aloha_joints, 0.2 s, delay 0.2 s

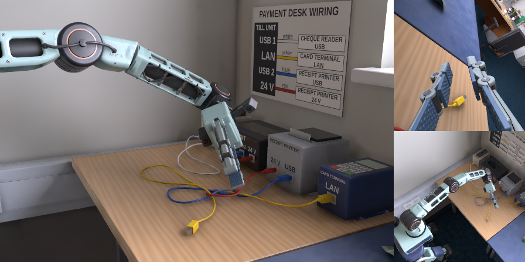R joints -9 81 -15 38 133 -96 -123, 627 -195 98, -31 -89 -35, -50 -16 85, 27. Torso joints 330. Camera 245 -866 372, 40 88 -24, 91 -42 0
[-0.158, 1.417, -0.253, 0.657, 2.314, -1.670, -2.151, 0.19, 0.330]

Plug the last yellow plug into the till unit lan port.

[-0.115, 1.376, -0.226, 0.662, 2.414, -1.735, -1.902, 0.19, 0.330]
